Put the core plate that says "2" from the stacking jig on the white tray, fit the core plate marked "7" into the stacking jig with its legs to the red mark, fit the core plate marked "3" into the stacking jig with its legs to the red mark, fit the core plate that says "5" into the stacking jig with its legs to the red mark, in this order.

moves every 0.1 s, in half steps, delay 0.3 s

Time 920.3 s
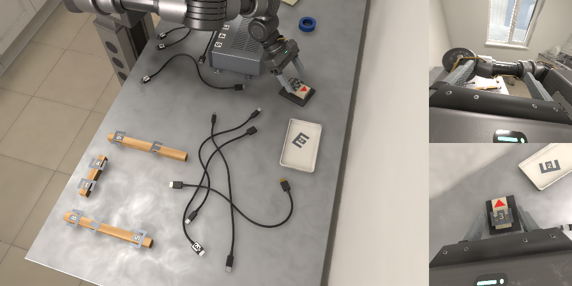C559 R557722436552575458437500422068e488636426 L475620464445507417417506555110e561646545

R431478429506496511500
R427490418506494511500
R427494418504494509500
R427496418502496509500
R425496418502496509500e420488423
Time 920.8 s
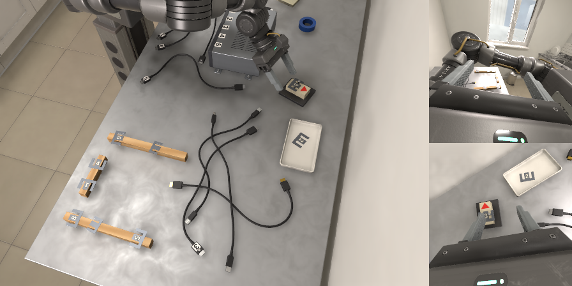C559 R544711427549579462440499420068e479626411 L475620464445507417417506555110e561646545

R427496418502494509500e415490428
R427496418501494506500e404494428
R427498418501494506500e403500436
R429496418501496506500
R429496418500496508500
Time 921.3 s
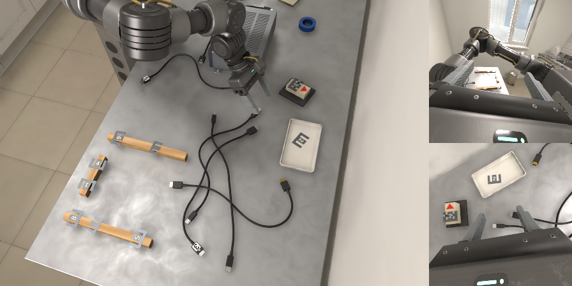C559 R524709404544583466444496417068e457622388 L475620464445507417417506555110e561646545

R425496418500496508500
R426496420500496508500
R427496418500496510500e407500475
R429496418500496512500
R427496418498496512500
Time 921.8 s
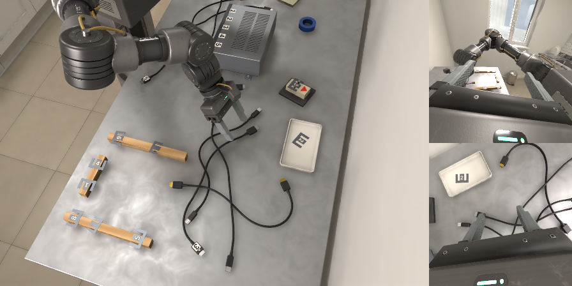C559 R505708382540586469448493415068e430624373 L475620464445507417417506555110e561646545

R426496420498496512500
R425494416500496512500
R427496418499498514500
R425496418499498514500e449504500
R427494418501496515500e453498503
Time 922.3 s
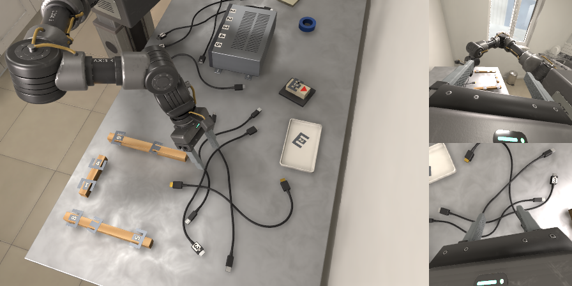C559 R485707360533589470453488413068e406626368 L475620464445507417417506555110e561646545

R425494418503496517500
R424494420505498517500
R424494422509498518500
R427498426516496522500
R430500431524496523500
